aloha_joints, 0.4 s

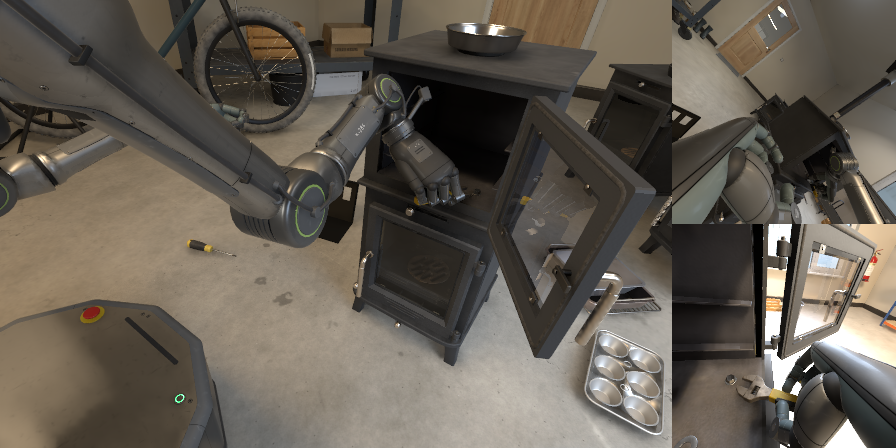R joints 35 6 72 -37 -104 121, 724 -389 514, 40 -19 -90, -43 -90 0, 5, tips 21 38 128, 22 68 130, 8 54 75, -12 52 66, -26 50 60. L joints 5 4 96 86 -52 14, 580 72 602, 0 -100 0, -100 0 1, 19, tips 20 -30 128, 20 -82 130, 7 -51 88, -12 -48 78, -26 -47 71. Torso joints 461. Camera 55 -580 921, 66 46 -59, 59 -81 3
[0.082, 0.075, 1.682, 1.495, -0.906, 0.244, 0.17, 0.020, -0.030, 0.128, 0.020, -0.082, 0.130, 0.007, -0.051, 0.088, -0.012, -0.048, 0.078, -0.026, -0.047, 0.071, 0.611, 0.104, 1.256, -0.654, -1.808, 2.114, 0.05, 0.021, 0.038, 0.128, 0.022, 0.068, 0.130, 0.008, 0.054, 0.075, -0.012, 0.052, 0.066, -0.026, 0.050, 0.060, 0.461]

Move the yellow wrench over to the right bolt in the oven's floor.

[0.082, 0.075, 1.681, 1.495, -0.906, 0.243, 0.17, 0.020, -0.030, 0.128, 0.020, -0.082, 0.129, 0.007, -0.051, 0.088, -0.012, -0.048, 0.078, -0.026, -0.047, 0.070, 0.630, 0.115, 1.221, -0.640, -1.802, 2.129, 0.00, 0.024, 0.061, 0.116, 0.027, 0.046, 0.115, 0.008, 0.054, 0.074, -0.012, 0.052, 0.066, -0.026, 0.050, 0.060, 0.462]
